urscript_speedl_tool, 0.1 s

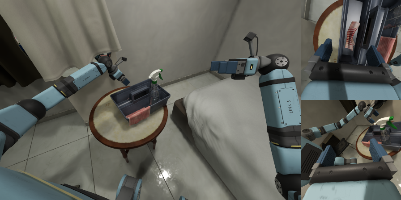R 260 225 401, -97 13 18, 22 42 88, 94. L -188 471 665, 41 87 29, 59 0 -81, 94. Camera 1299, 0 71 70, 100 0 0

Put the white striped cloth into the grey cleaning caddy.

halt
